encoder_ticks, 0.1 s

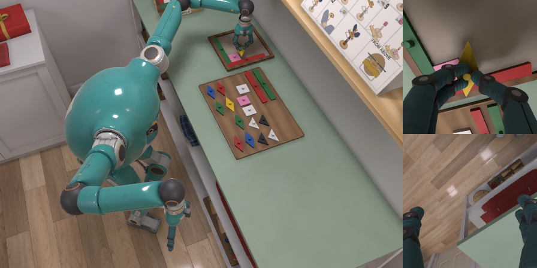R joints 37 124 8 91 -56 104 106, 407 -452 247, 0 0 -100, 0 100 0, 126, tips 0 -75 146, 12 74 147, -12 74 147. L joints 123 116 -101 90 -75 87 13, 409 587 68, 0 -1 -100, 97 26 0, 2, tips 0 10 145, 12 -10 146, -12 -9 146. Torso joints 372. Base. Camera 620 -884 1443, -16 54 -82, 96 26 -1
2469,3464,2135,3088,1408,3228,3252,126,0,-75,146,12,74,147,-12,74,147,3450,3368,901,3066,1191,3033,2192,2,0,10,145,12,-10,146,-12,-9,146,372,0,0,2048

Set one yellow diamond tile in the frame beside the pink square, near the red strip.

2469,3464,2135,3088,1407,3228,3252,126,0,-75,146,12,74,147,-12,74,147,3437,3368,895,3049,1191,3017,2159,0,0,8,145,12,-9,146,-12,-8,146,372,0,0,2048
